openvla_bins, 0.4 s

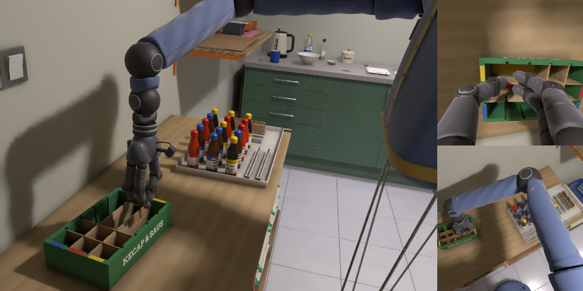R -196 139 1039, -5 95 30, -38 26 -89, 11, tips 0 -17 176, 15 16 178, -15 16 178. Base. Camera 663, 7 -92 -39

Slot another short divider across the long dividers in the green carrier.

183 108 177 137 118 146 19 128 128 128 128 128 128 128 128 128 128 128 128
